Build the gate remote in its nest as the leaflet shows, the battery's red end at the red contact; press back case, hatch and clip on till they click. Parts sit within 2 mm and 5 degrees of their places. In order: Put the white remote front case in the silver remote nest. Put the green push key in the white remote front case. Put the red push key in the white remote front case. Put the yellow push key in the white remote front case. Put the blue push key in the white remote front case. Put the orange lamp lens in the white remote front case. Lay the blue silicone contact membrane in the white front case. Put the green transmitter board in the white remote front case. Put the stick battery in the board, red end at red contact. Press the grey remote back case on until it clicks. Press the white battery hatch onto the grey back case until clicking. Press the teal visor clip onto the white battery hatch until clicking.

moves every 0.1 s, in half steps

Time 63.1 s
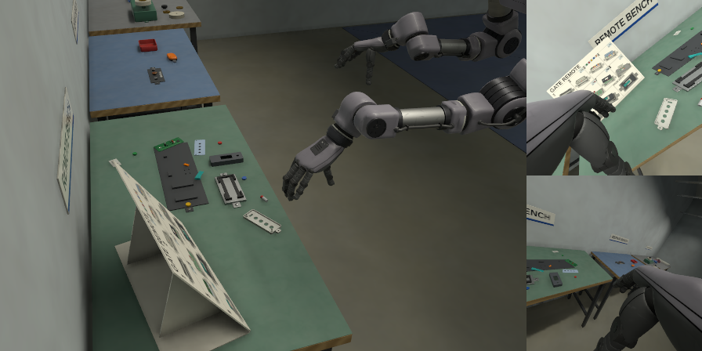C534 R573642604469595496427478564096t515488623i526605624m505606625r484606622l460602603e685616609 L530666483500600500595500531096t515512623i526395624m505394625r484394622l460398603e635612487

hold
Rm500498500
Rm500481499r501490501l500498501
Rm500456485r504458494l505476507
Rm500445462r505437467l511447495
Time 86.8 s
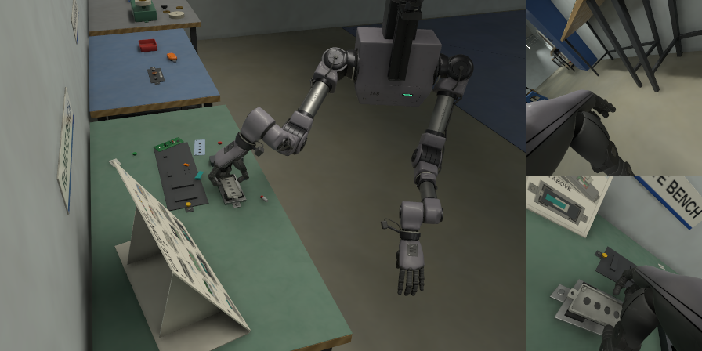C534 R475711547505600502401505486032t515514611i524579612m505543574r489540566l473538560e527707610 L616787520500600500509500600096t515512623i526395624m505394625r484394622l460398603e654733619

R502500498498498500500
R501498496494498503500
R501498494493496505500
R503498493493496505500
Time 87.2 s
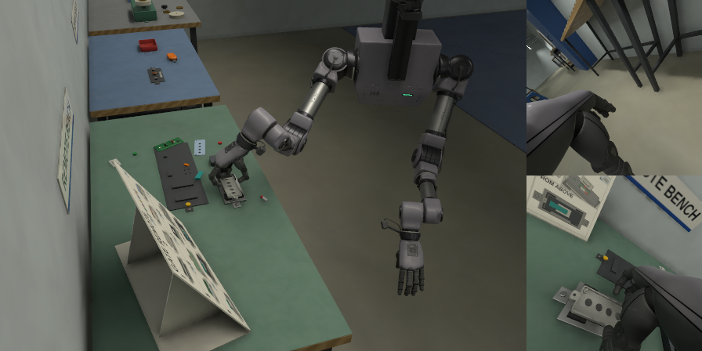C534 R476711546502600498401502484033t515514611i524579612m505543574r489540566l473538560e527708611 L616787521500600500509500600096t515512623i526395624m505394625r484394622l460398603e654733619

R503500493494496503500
hold
hold
R498498500
R498500500500502500500
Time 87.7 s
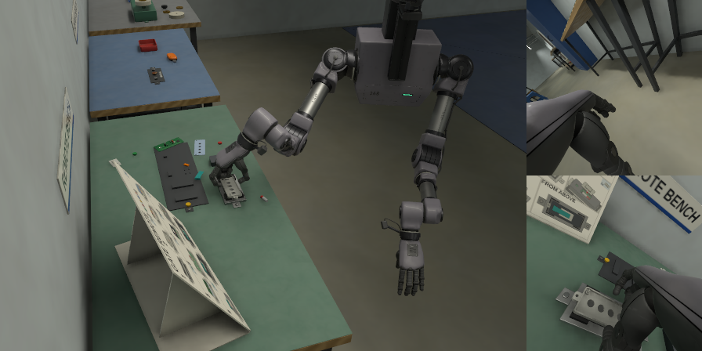C534 R476710545502600496401501483033t515514611i524579612m505543574r489540566l473538560e527709612 L616787520500600500509500600096t515512623i526395624m505394625r484394622l460398603e654733619

R500506500
R502512500
R500514500
R500514500
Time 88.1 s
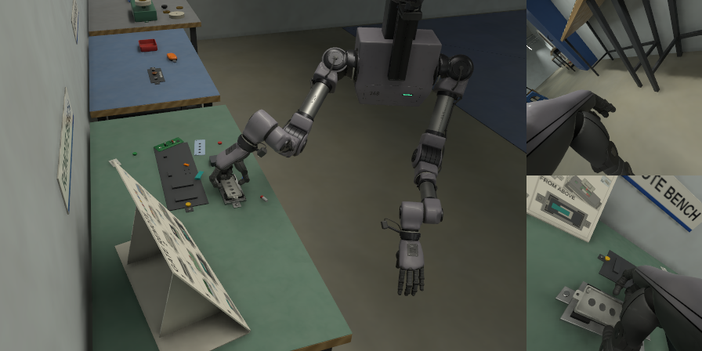C534 R476712545501600496401501484033t515514611i524579612m505543574r489540566l473538560e527710613 L616787520500600500509500600096t515512623i526395624m505394625r484394622l460398603e654733619

R500510500
R500506500
R500504500
hold
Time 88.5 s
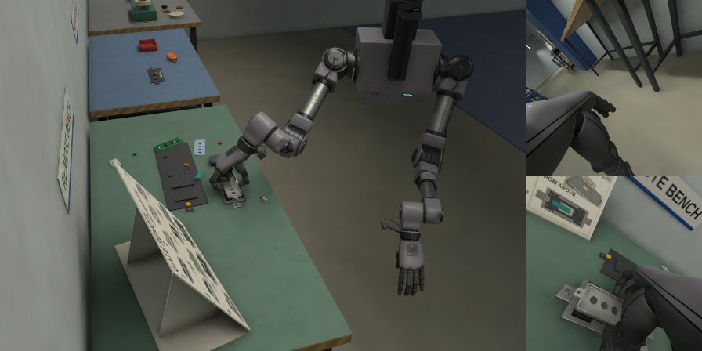C534 R476714545501600496401501484033t515514611i524579612m505543574r489540566l473538560e527711613 L616787520500600500509500600096t515512623i526395624m505394625r484394622l460398603e654733619

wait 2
Rt501503498i500497498
Rt501505498i500495498
hold
Rt500503499i500497499
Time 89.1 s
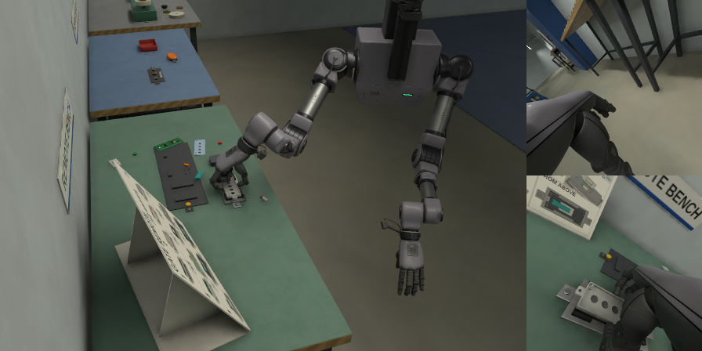C534 R476714545501600496401501484027t516517609i523575610m505543574r489540566l473538560e527711613 L616787520500600500509500600096t515512623i526395624m505394625r484394622l460398603e654733619

Rt500503499i500495499
Ri500498499
Rt500505499i500496499m500500497r500501498l500500498
Rr500500497
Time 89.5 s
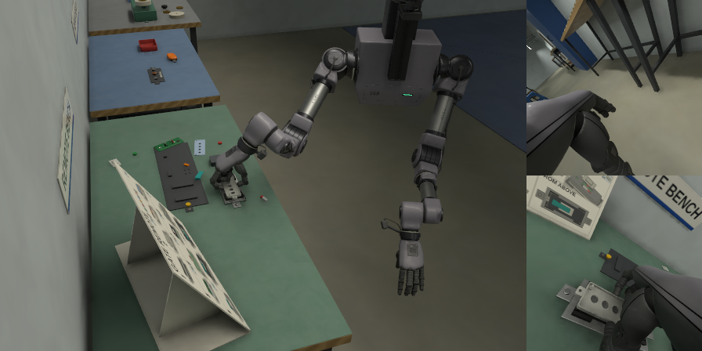C534 R476714545501600496401501484025t516519608i523574610m505543574r489540565l473538559e527711613 L616787520500600500509500600096t515512623i526395624m505394625r484394622l460398603e654733619

R500496500t500505499m500500497r500500497l500500497
R498492502502500502500i500496499m500500497r500500497
R497490505504500501500m500500497r500500497l500500498
R497490507506502501500m500500497r500500497l500500498
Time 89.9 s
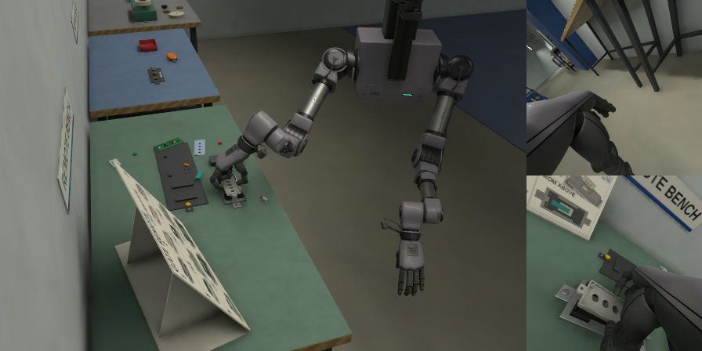C534 R476713546501600498401501484024t515519608i523574610m505544570r489540561l473538556e527710613 L616787521500600500509500600096t515512623i526395624m505394625r484394622l460398603e654733619

R497492507
Rm500500497r500501498l500500498
hold
hold
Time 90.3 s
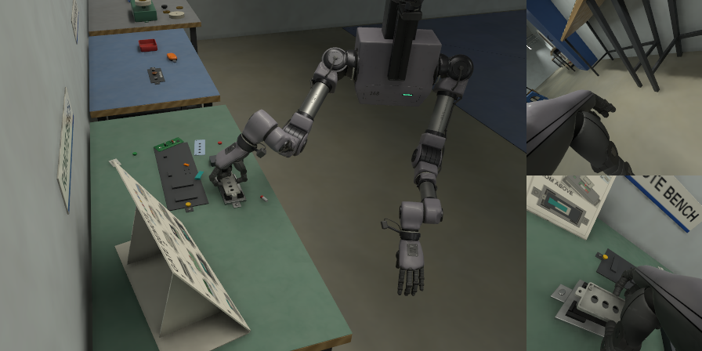C534 R475712546501600499401500485024t515520608i523574610m505544566r488541559l473538554e527710612 L616787521500600500509500600096t515512623i526395624m505394625r484394622l460398603e654733619

R502504500505500503500m500501498r500501499l500501499
R502508500507500505500
R502510500
R502510500500500502500
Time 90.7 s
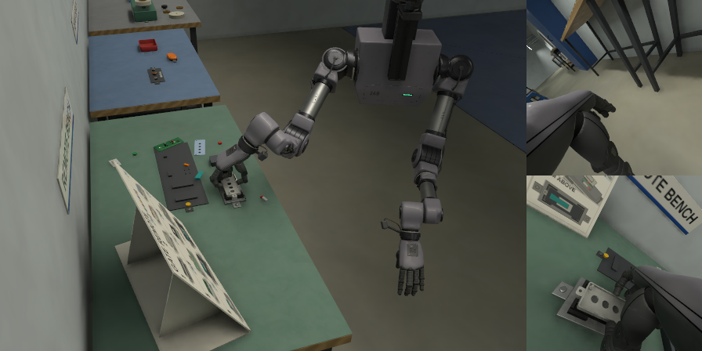C534 R476713546499600503401499485025t515520608i523574610m505545564r488542558l473538553e528710612 L616787520500600500509500600096t515512623i526395624m505394625r484394622l460398603e654733619

R500510500t502504500i500495499l500501499
R500508500
R500504500
R500502500
hold
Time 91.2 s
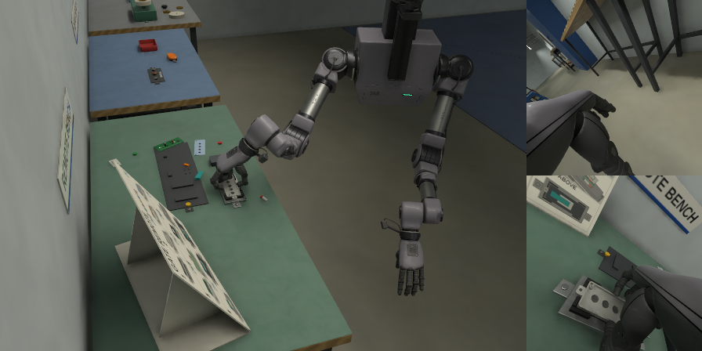C534 R476715547498600502401498485025t516519609i523573610m505545564r488542558l472539552e529711612 L616787520500600500509500600096t515512623i526395624m505394625r484394622l460398603e654733619

hold
Rt500504499i499497499
Rt500501500i500499500
Rt500499500i500501500
hold
Rt500499500i500501500
Rt500499500i500501500
Rt500496500i500503500
Rt500496501i500503501
Rt500496501
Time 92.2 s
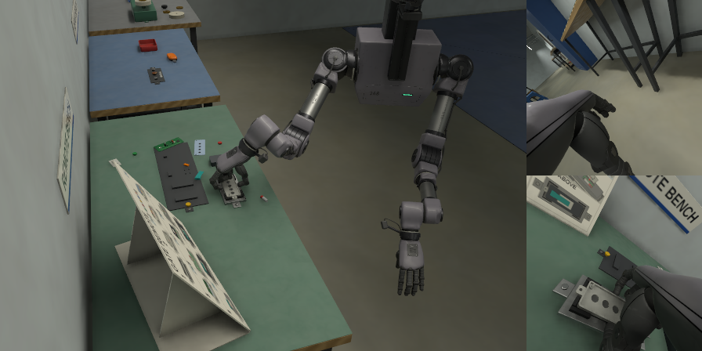C534 R476715547498600502401498485031t516515608i524577610m505545564r488542558l472539552e529711612 L616787520500600500509500600096t515512623i526395624m505394625r484394622l460398603e654733619

Rt501497501
hold
R500498500i500501500
R500494500t500499501
R500486500t500500501m500500501
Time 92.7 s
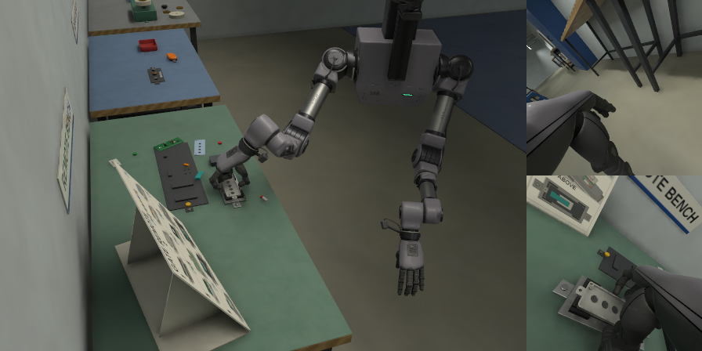C534 R476714547498600502401498485034t516513609i524578611m505545564r488542558l472539552e529711612 L616787521500600500509500600096t515512623i526395624m505394625r484394622l460398603e654733619

R500482500t499502500m500499505r500499504l500499503
R500478500i500499500m500500506r500499505l500499505
R496478501m500500506r500499506
R474480500502502500500m500500505r500499504l500499504
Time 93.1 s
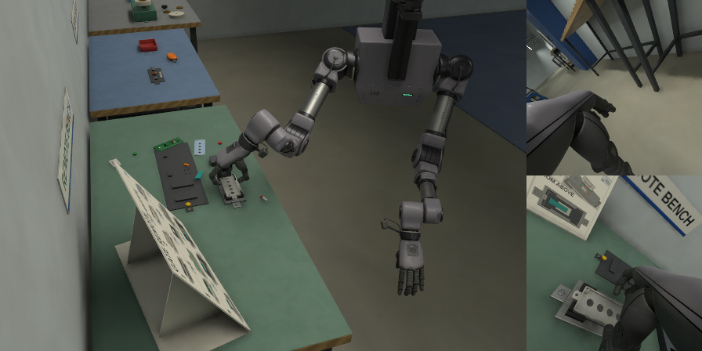C534 R475710547498600502401498485032t515515610i524578611m505544570r489541563l473538556e528709611 L616787520500600500509500600096t515512623i526395624m505394625r484394622l460398603e654733619

R447484499502506500500r500499503l500499503
R419484501500508498500
R398482509497510496500m500500501r500500501
R386480521493512493500
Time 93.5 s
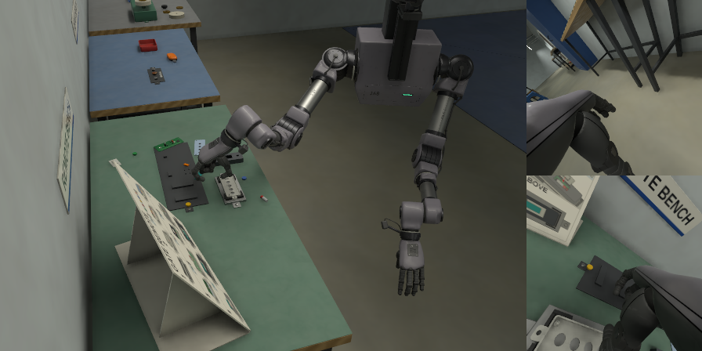C534 R460707547500600503400500490031t515515609i524578611m505544574r489540566l473537559e521699609 L616787520500600500509500600096t515512623i526395624m505394625r484394622l460398603e654733619

R382480532489512492500
R382486544485514492500
R383492554483514493500
R388500561481514493500
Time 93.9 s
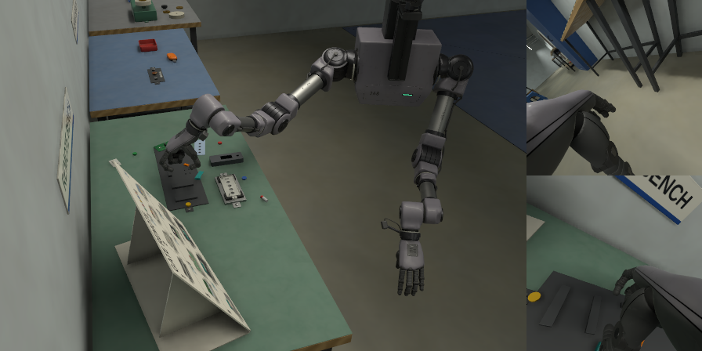C534 R435704555507600493400507500031t515515609i524578611m505544574r489540566l473537559e508687614 L616787520500600500509500600096t515512623i526395624m505394625r484394622l460398603e654733619

R392504569479514495500
R399510575479512497500
R402514581482510501500
R405518587485510505500
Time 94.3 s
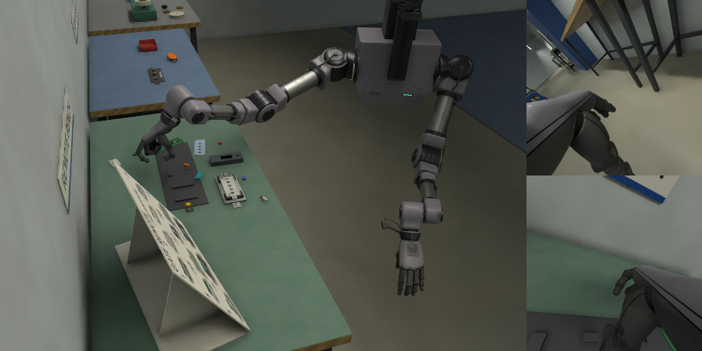C534 R413705571508597478401510507031t515515609i524578611m505544574r489540566l473537559e497681625 L616787520500600500509500600096t515512623i526395624m505394625r484394622l460398603e654733619

R411518588487508506500
R423514584489506510500
R430510578494504511500
R444510566496500513500
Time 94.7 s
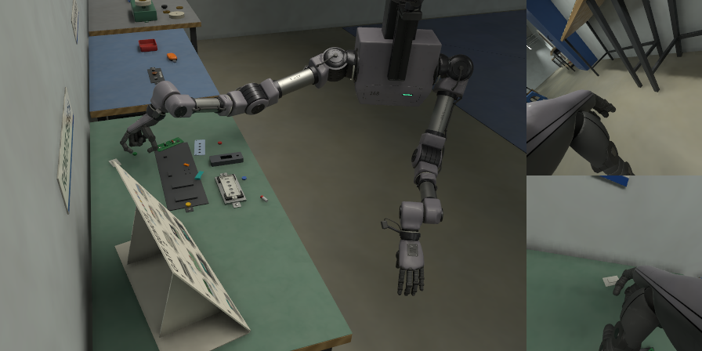C534 R396709588502596471401505511031t515515609i524578611m505544574r489540566l473537559e490680637 L616787521500600500509500600096t515512623i526395624m505394625r484394622l460398603e654733619

R456508554498500512500
R470510539502498510500
R482510523501498506500
R491508510
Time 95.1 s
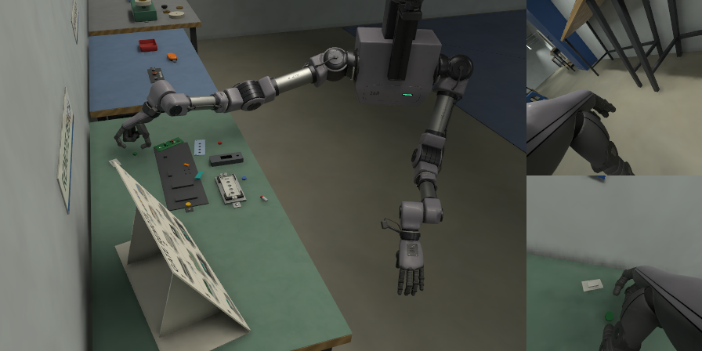C534 R388711597496595471400499510031t515515609i524578611m505544574r489540566l473537559e488681645 L616787521500600500509500600096t515512623i526395624m505394625r484394622l460398603e654733619

hold
hold
R500502500t500502499i500499499
R500506500500500502500t500505499i500495499
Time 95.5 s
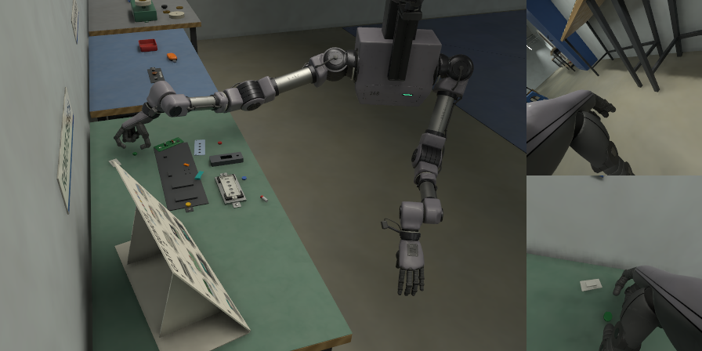C534 R388711598495595470401498510030t515516609i524577610m505544574r489540566l473537559e488682645 L616787520500600500509500600096t515512623i526395624m505394625r484394622l460398603e654733619

R500508500t500508499i499492499
R500508500t500508500i499490500
R500506500t500504500i499495500
R500506498t500502500i500496500
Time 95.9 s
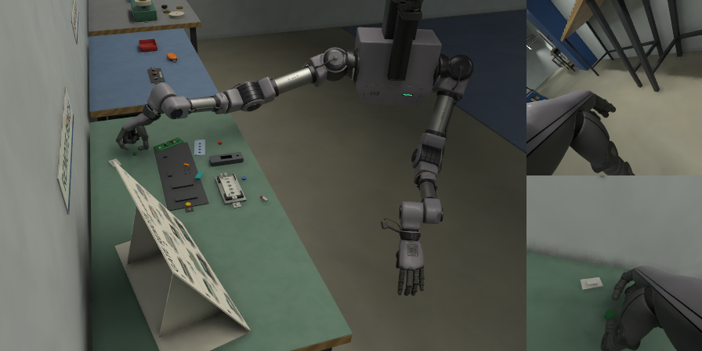C534 R388713597495595471401498510017t516523609i523568610m505544574r489540566l473537559e488683646 L616787520500600500509500600096t515512623i526395624m505394625r484394622l460398603e654733619

R500508500i500498500
R500508500t500502500
R500512500t500503500
R500514500t500501499i500498499
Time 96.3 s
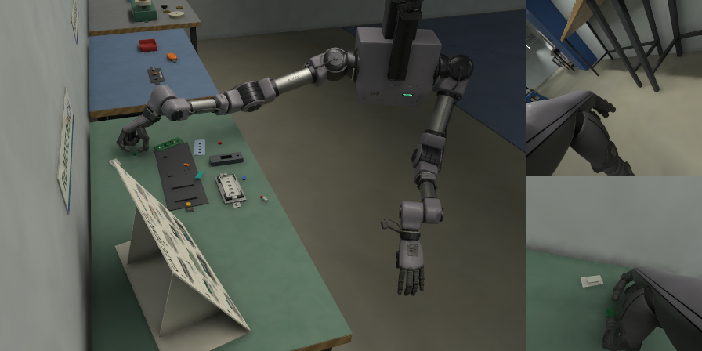C534 R388715597495595471401498510014t516526609i523566610m505544574r489540566l473537559e488684646 L616787521500600500509500600096t515512623i526395624m505394625r484394622l460398603e654733619

R500512500t500503498i499496498m500500497r500500498l500500498
R500508500t500501500i500501500m500500501r500500501l500500501
Rt500501500i500499500m500499500r500501500l500501500
Rt500500501i500502501m500500502r500500501l500500501
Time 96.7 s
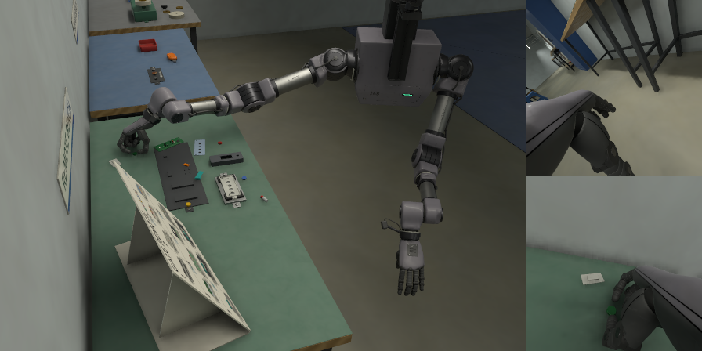C534 R388717597495595471401498510012t516527608i523565609m505544574r489540566l473538559e488684646 L616787520500600500509500600096t515512623i526395624m505394625r484394622l460398603e654733619

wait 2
Rt500502500i500499500
Rt500505500i500495500
Rt500505500
Ri500495500
Rt500502500i500495500
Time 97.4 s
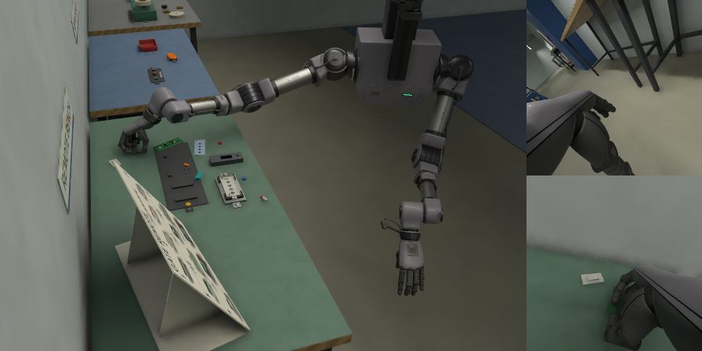C534 R388717597495595471401498510005t516532608i522560609m505544574r489540566l473538559e488684646 L616787520500600500509500600096t515512623i526395624m505394625r484394622l460398603e654733619

Ri500495500
Rt500502500i500495500
Rt500499500i500499500
Rt500502498i500498498m500500498r500500499l500500499
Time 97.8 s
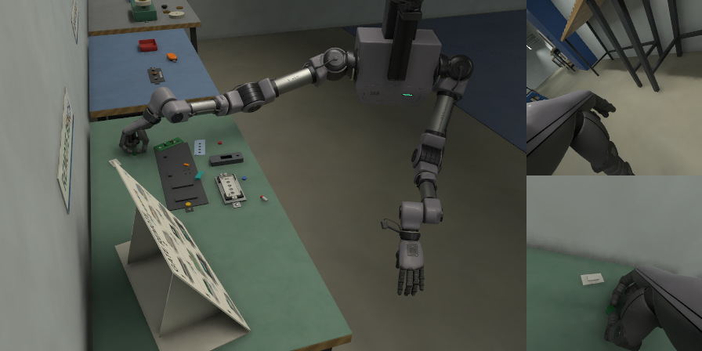C534 R388717597495595471401497510003t516532609i522557610m505544574r489540566l473538559e488684646 L616787520500600500509500600096t515512623i526395624m505394625r484394622l460398603e654733619

Rt501504497i500497497m500500497r500500497l500500497
R500500500t501505498i500496498m500500497
R500494500m500500497r500500497
R500486500m500500497r500500497l500500498
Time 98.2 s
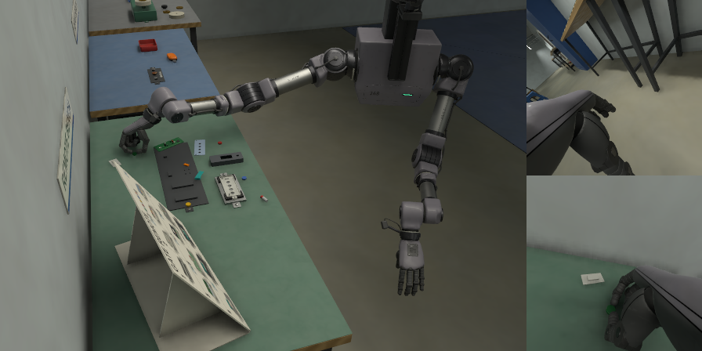C534 R388716597495595471401498510003t515533608i522557610m505544571r489540563l473538557e488684646 L616787520500600500509500600096t515512623i526395624m505394625r484394622l460398603e654733619

R500482500i500495498m500500497l500500498
R500480500m500500497r500500497l500500498
R500478500
R500480500m500500497r500501498l500501498
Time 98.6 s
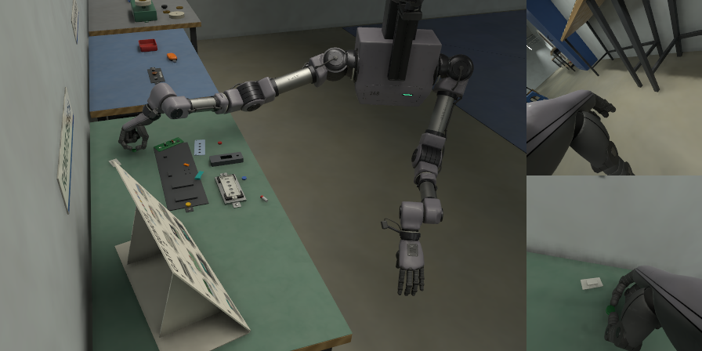C534 R388712597495595471401497510003t515532608i522556610m505544567r489540559l473538554e488683646 L616787520500600500509500600096t515512623i526395624m505394625r484394622l460398603e654733619

R500486500
hold
Rm500501499r500501499l500501499
hold
hold
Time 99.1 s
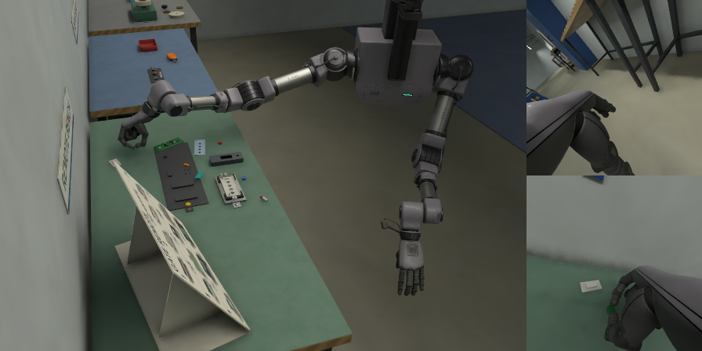C534 R388710597495595471401498510003t515532608i522556610m505545565r488542558l472539552e488682646 L616787521500600500509500600096t515512623i526395624m505394625r484394622l460398603e654733619

R500492500e500490500 L500490500e500490500
R500476500e500474500 L500474500e500474500
R498458500e500458498 L500460500e500460500
R498448500e500452498 L500450500e498456500
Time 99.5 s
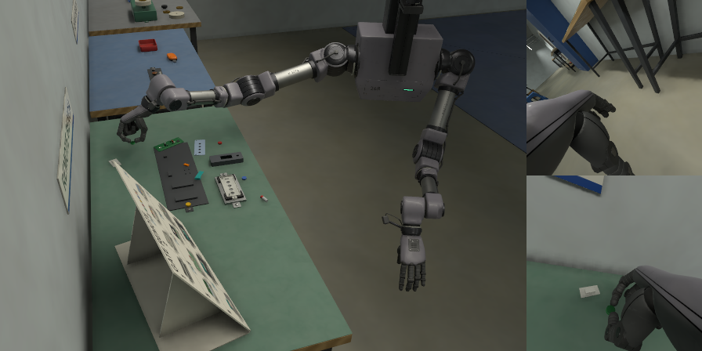C534 R388704597495595470401497510003t515532608i522556610m505545565r488542558l472539552e487677645 L616781521500600500509500600096t515512623i526395624m505394625r484394622l460398603e654728619

R500446500e499452496 L498446500e498458500
R500452500e500454498 L500450500e498458500
R500460500e500458500 L500460500e500458500
R500464500e500460502 L500464500e502458498
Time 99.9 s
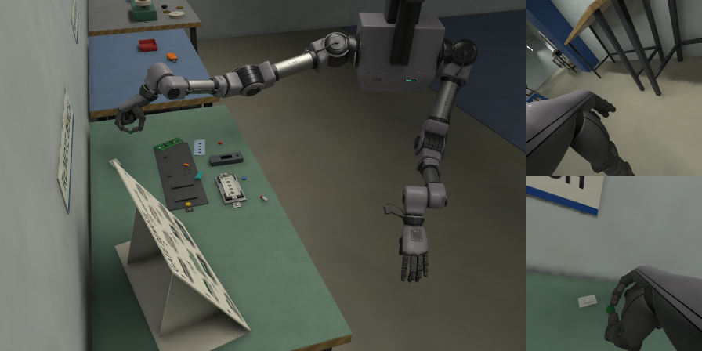C534 R388694597495595471401498510003t515532608i522556610m505545565r488542558l472539552e487667645 L616771521500600500509500600096t515512623i526395624m505394625r484394622l460398603e654719619

R500470500e501462504 L500470500e502456498
R500486500 L500486500
hold
hold
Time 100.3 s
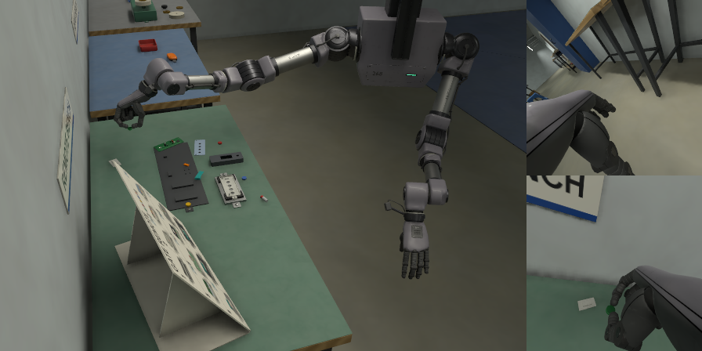C534 R388691597495595471401498510003t515532608i522556610m505545565r488542558l472539552e488662646 L616768521500600500509500600096t515512623i526395624m505394625r484394622l460398603e654713619

hold
hold
hold
B506504492
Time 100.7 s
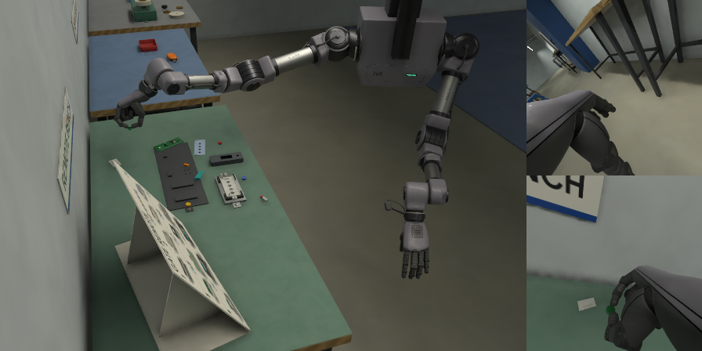C534 R388691598495595471401497510003t515532608i522556610m505545565r488542558l472539552e488662646 L616768521500600500509500600096t515512623i526395624m505394625r484394622l460398603e654713619

B517511476
B530518458
B539524445
L501496492 B546528437
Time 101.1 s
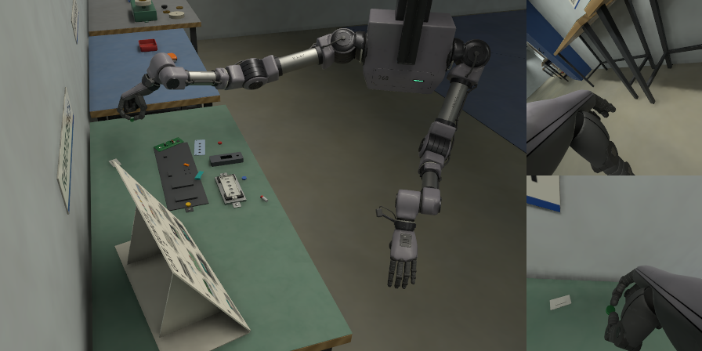C534 R386691615491595471403497523003t515532608i522556610m505545565r488542558l472539552e491662649 L602768509500600500522500598096t515512623i526395624m505394625r484394622l460398603e653713604

B547528436
B543526441
B536522449
B525515464
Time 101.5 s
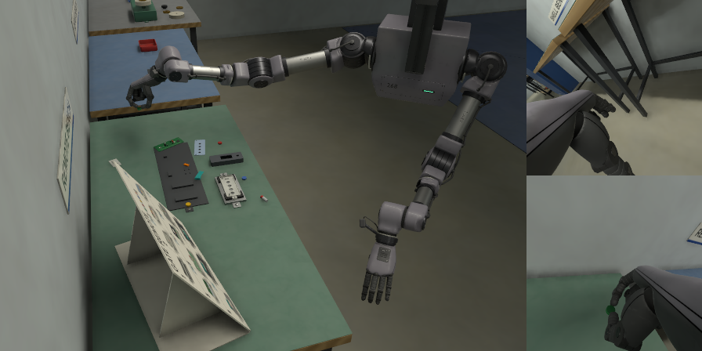C534 R388691636486595473408498539003t515532608i522556610m505545565r488542558l472539552e497662653 L583767495500600500538500593096t515512623i526395624m505394625r484394622l460398603e648713580

B513507482
hold
hold
hold
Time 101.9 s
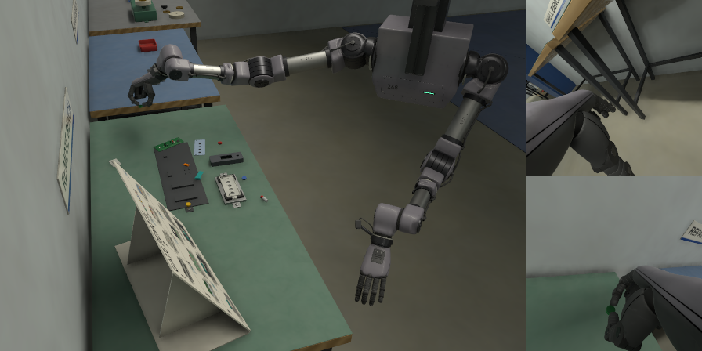C534 R388691640486595474409497541003t515532608i522556610m505545565r488542558l472539552e497662654 L580768495500600500540500592096t515512623i526395624m505394625r484394622l460398603e647713576

hold
hold
hold
hold
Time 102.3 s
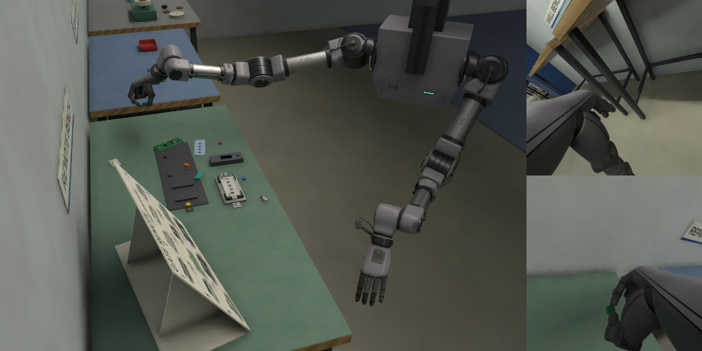C534 R388691639486595474409498541003t515532608i522556610m505545565r488542558l472539552e497662654 L580768495500600500540500592096t515512623i526395624m505394625r484394622l460398603e647713576

R503500481i500495497
R507500458498502502500
R517500432497504507500
R533502418494506513500
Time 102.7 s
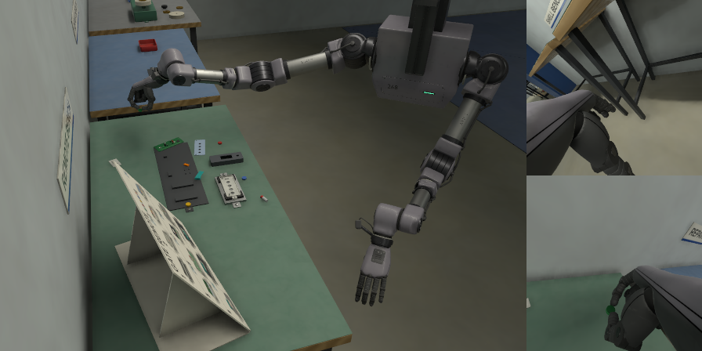C534 R390691629482594473410495543003t515532608i522556610m505545565r488542558l472539552e498666653 L580768494500600500540500592096t515512623i526395624m505394625r484394622l460398603e647713576

R549504407491508518500
R562508398489508518500
R570508395489508518500
R573508393488508516500
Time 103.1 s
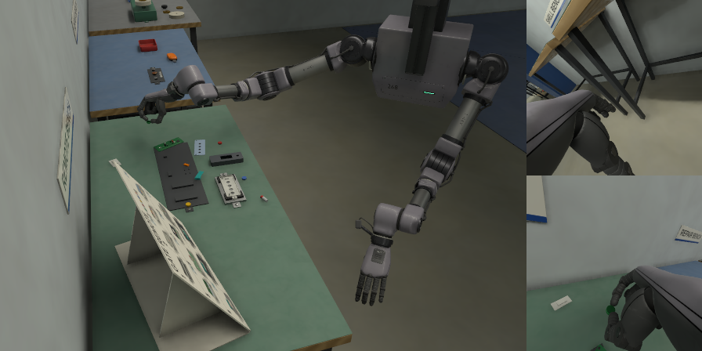C534 R403692607467589468414486549003t515532608i522556610m505545565r488542558l472539552e503678658 L580768495500600500540500592096t515512623i526395624m505394625r484394622l460398603e647713576

R574508399490508514500
R575508404492506511500
R578508406493506509500
R580510406495508505500
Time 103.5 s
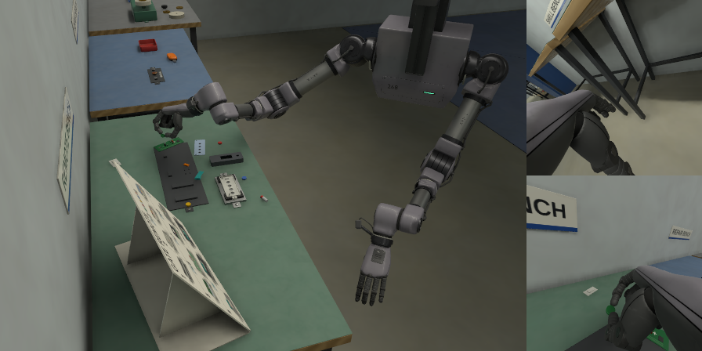C534 R419693587458584465418482555003t515532608i522556610m505545565r488542558l472539552e511691647 L580768495500600500540500592096t515512623i526395624m505394625r484394622l460398603e647713576

R582512405496508501500
R584512405497508496500
R584514409501508494500
R585516413502506489500
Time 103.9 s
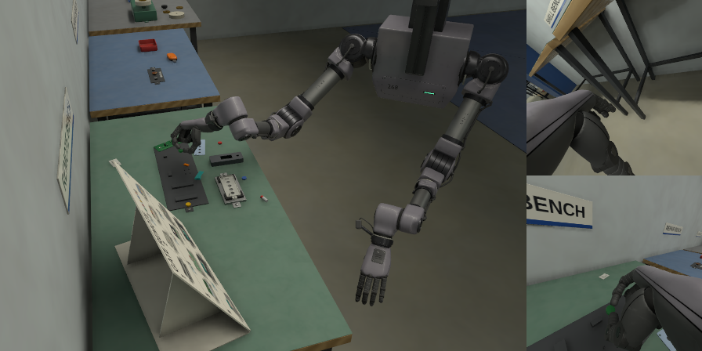C534 R438696567458585467421485560003t515532608i522556610m505545565r488542558l472539552e523699625 L580768495500600500540500592096t515512623i526395624m505394625r484394622l460398603e647713576

R587520415504506485500
R586520419505508483500
R588524421507508483500
R589526425507508481500
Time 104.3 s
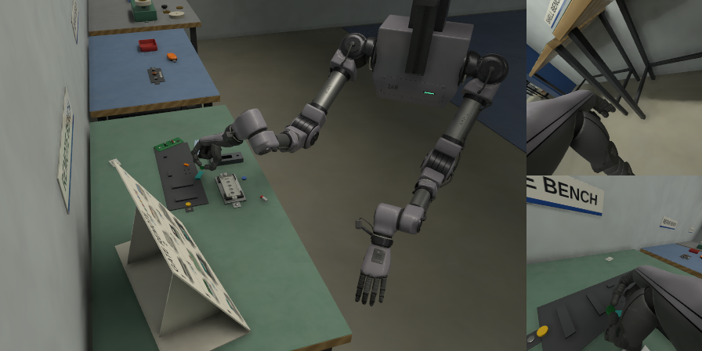C534 R457701550467590473423491564003t515532608i522556610m505545565r488542558l472539552e536698606 L580768495500600500540500592096t515512623i526395624m505394625r484394622l460398603e647713576

R587530435507508481500
R580532446507508481500
R567532463506506485500
R557530474505504491500
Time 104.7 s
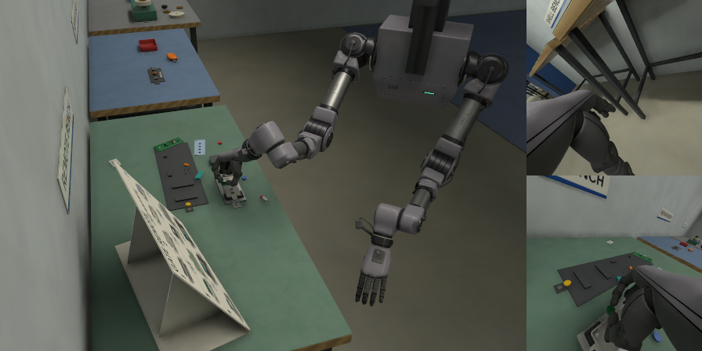C534 R473707540477595478426497567003t515532608i522556610m505545565r488542558l472539552e546695594 L580768495500600500540500592096t515512623i526395624m505394625r484394622l460398603e647713576

R542528485503504495500
R529522493
R516510497
hold
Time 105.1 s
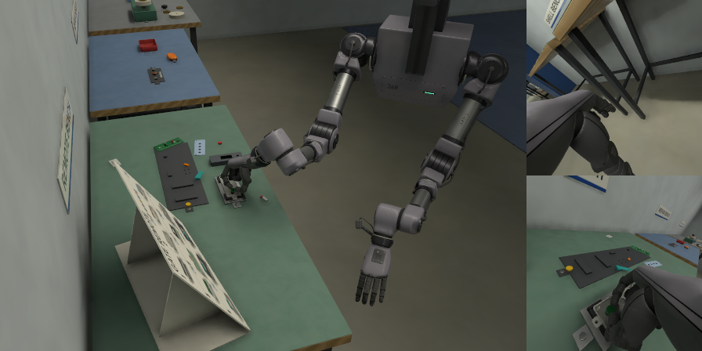C534 R479711538478595480427498568003t515532608i522556610m505545565r488542558l472539552e551696593 L580768495500600500540500592096t515512623i526395624m505394625r484394622l460398603e647713576

R498500500
hold
hold
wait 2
R498502500500498500500
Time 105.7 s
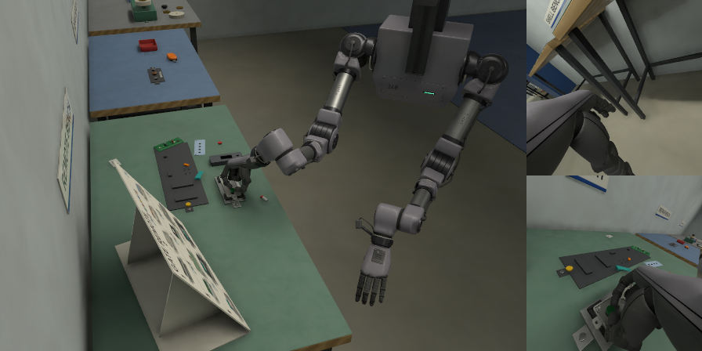C534 R479711538478595480427498568003t515532608i522556610m505545565r488542558l472539552e551696593 L580768495500600500540500592096t515512623i526395624m505394625r484394622l460398603e647713576

R498506500
R500508500
R500508500
R500508500
